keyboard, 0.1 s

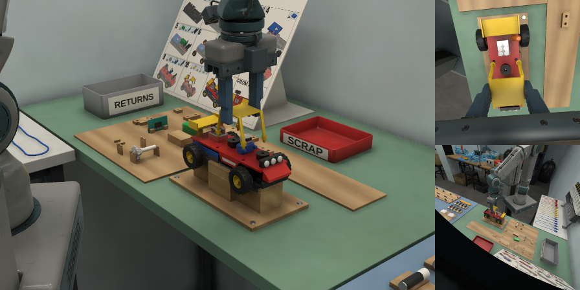R 34 330 917, 0 100 0, 79 0 62, 48. Base. Camera 476, 0 39 92, 100 1 0

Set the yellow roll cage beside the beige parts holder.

> d7 r17 w11 x10
